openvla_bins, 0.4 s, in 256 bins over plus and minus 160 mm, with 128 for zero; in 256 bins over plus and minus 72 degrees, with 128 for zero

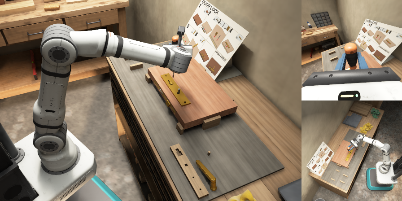R 102 -222 1060, 4 -40 91, 100 3 -3, 33. Camera 886, 0 -71 -70

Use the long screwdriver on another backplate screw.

152 176 91 130 112 113 2
